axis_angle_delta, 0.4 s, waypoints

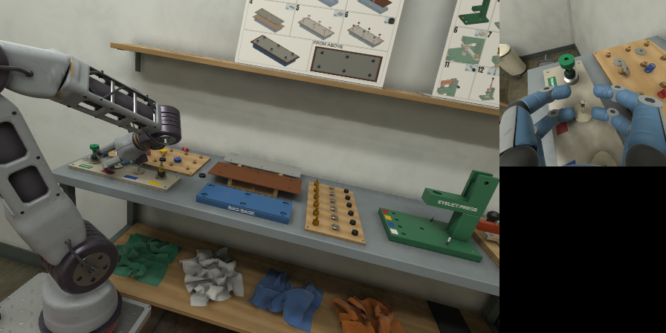R 548 93 23, 26 75 -61, 94 -33 0, 28, tips 18 -22 130, 18 22 130, -18 20 130, -18 -20 130. Base. Camera -173 -417 379, 92 14 -36, 21 -97 15

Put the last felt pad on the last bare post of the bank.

position: -0.1 1.1 1.5; rotation: -0.87 -0.05 0.49 5.1; gripper: 3.5; thumb: 0.0 -0.3 0.0; index: 0.0 0.4 0.0; middle: 0.0 -0.4 -0.6; ring: 0.0 0.3 -0.5
base: 0.0 0.0 0.0
